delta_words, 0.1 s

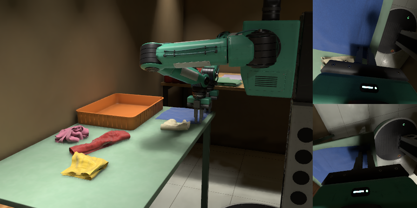R 281 476 1635, 0 100 0, 92 0 -40, 14. L 208 476 1466, -1 100 1, 92 1 -40, 13. Base. Camera 489, 0 26 97, 100 1 0

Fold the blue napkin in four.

R down 3 tipaway 0 close 3 L down 3 tipaway 0 close 3 B500500500
